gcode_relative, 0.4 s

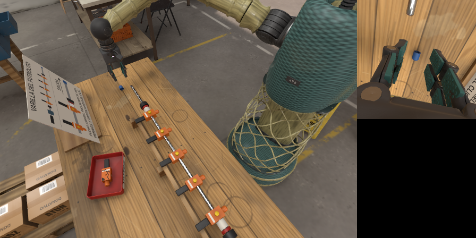R 727 -635 130, 0 1 -100, 98 -18 -1, 42. Base. Camera 983 157 734, -38 -48 -79, -75 66 -4

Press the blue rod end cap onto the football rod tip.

G91 G1 X-1.2 Y-46.6 Z-42.3
